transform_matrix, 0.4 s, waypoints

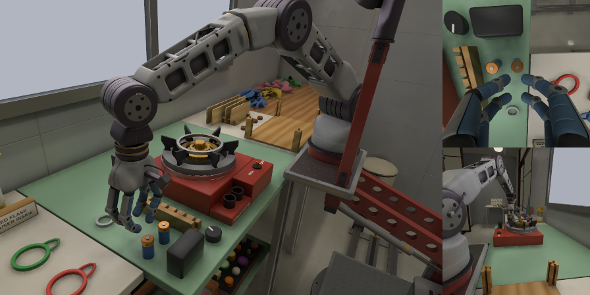R 560 672 83, 1 0 -100, 0 100 1, 17, tips 19 -16 147, 18 16 146, -18 16 146, -18 -16 146. Base. Camera 184 1005 486, 44 -79 -43, -86 -51 6
matrix: -1.000 0.002 0.007 0.560 0.002 1.000 0.005 0.672 -0.007 0.005 -1.000 0.083; gripper: 0.017; thumb: 0.019 -0.016 0.147; index: 0.018 0.016 0.146; middle: -0.018 0.016 0.146; ring: -0.018 -0.016 0.146
base: 0.000 0.000 0.000

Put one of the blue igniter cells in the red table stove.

matrix: -1.000 0.011 0.008 0.532 0.011 1.000 -0.003 0.675 -0.008 -0.003 -1.000 0.063; index: 0.018 0.016 0.147; middle: -0.018 0.017 0.146; ring: -0.018 -0.016 0.147
